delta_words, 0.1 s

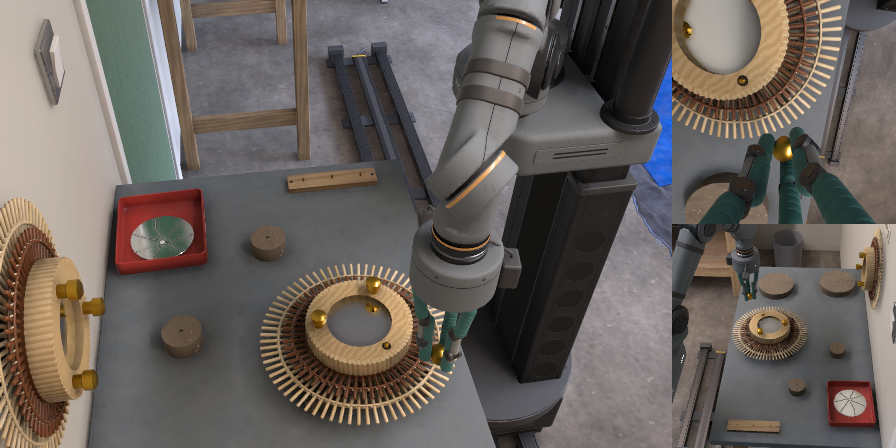R 136 754 547, 0 100 0, 53 0 85, 20. Camera 886, 0 69 72, 100 0 0

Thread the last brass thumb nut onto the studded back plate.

R left 29 up 4 away 21 ccw 27 close 8
